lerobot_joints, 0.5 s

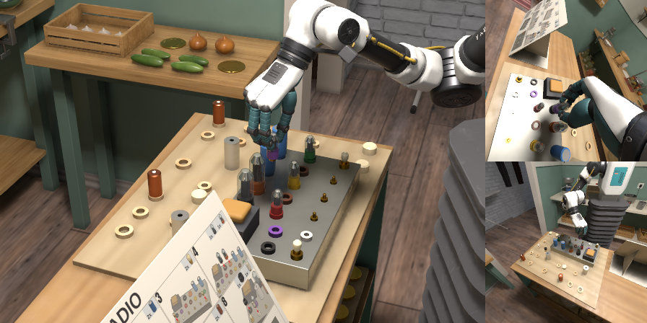R joints 3 38 129 54 -86 -11, 406 -260 212, 1 0 -100, 77 64 1, 12, tips 15 32 124, 24 60 125, 6 58 125, -10 42 56, -22 42 51. Torso joints 458. Base. Camera 483 873 882, -2 -85 -53, -100 2 0
{"j1.pos": 3.0, "j2.pos": 37.6, "j3.pos": 128.6, "j4.pos": 53.8, "j5.pos": -85.6, "j6.pos": -11.4, "grip.pos": 13, "thumb_x.pos": 15.1, "thumb_y.pos": 31.9, "thumb_z.pos": 123.8, "index_x.pos": 24.2, "index_y.pos": 60.4, "index_z.pos": 125.4, "middle_x.pos": 5.9, "middle_y.pos": 58.0, "middle_z.pos": 124.8, "ring_x.pos": -10.4, "ring_y.pos": 42.4, "ring_z.pos": 55.9, "little_x.pos": -21.8, "little_y.pos": 41.5, "little_z.pos": 50.6, "t1.pos": 458.1, "forward.pos": 0.0, "left.pos": 0.0, "turn_left.pos": 0.0}

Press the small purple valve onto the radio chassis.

{"j1.pos": 5.0, "j2.pos": 11.8, "j3.pos": 122.4, "j4.pos": 40.5, "j5.pos": -97.8, "j6.pos": -35.6, "grip.pos": 0, "thumb_x.pos": 16.5, "thumb_y.pos": 47.1, "thumb_z.pos": 118.9, "index_x.pos": 22.4, "index_y.pos": 51.9, "index_z.pos": 122.5, "middle_x.pos": 5.4, "middle_y.pos": 52.1, "middle_z.pos": 122.1, "ring_x.pos": -10.5, "ring_y.pos": 42.0, "ring_z.pos": 56.0, "little_x.pos": -21.1, "little_y.pos": 40.7, "little_z.pos": 51.1, "t1.pos": 458.2, "forward.pos": 0.1, "left.pos": 0.1, "turn_left.pos": 0.0}
